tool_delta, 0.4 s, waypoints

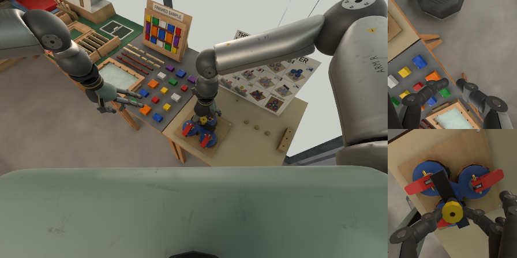R 46 597 329, 1 100 1, 81 -2 58, 27, tips 0 -23 144, 23 80 145, 0 22 146, -23 78 145. L -314 507 326, 0 100 0, -95 0 -31, 10, tips 0 15 145, 23 -102 129, 0 -13 146, -23 -102 129. Base. Camera 729, 0 91 42, 100 0 0

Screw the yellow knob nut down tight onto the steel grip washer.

R499500510501500500486t500510497i500500500m500484495r500500500 L500500500500500500501t500500499i500499500m500500500r500500500 B500500500
